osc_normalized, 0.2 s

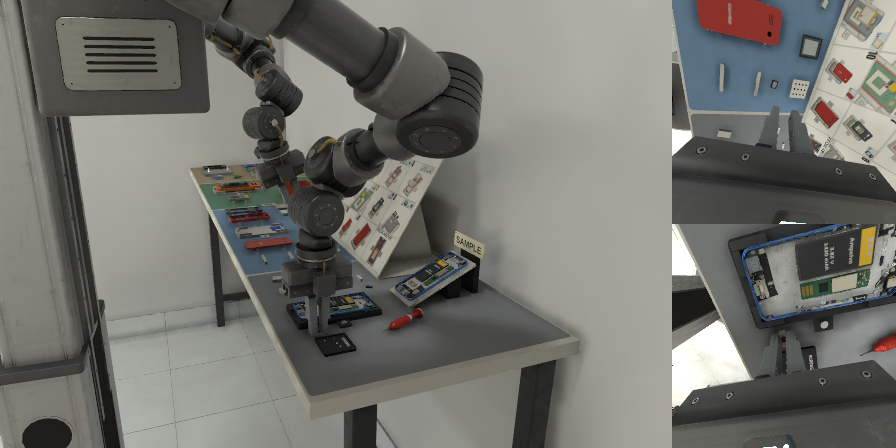R 294 -25 13, 1 0 -100, 100 10 1, 8. L 338 348 133, 34 5 -94, 94 6 34, 15. Base. Camera 106 -773 430, 27 92 -29, 96 -28 0

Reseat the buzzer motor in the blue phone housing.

[0.002, 0.001, 0.050, 0.000, 0.000, 0.000, 0.90, 0.000, 0.000, 0.000, 0.000, 0.000, 0.000, 0.73, 0.000, 0.000, 0.000]
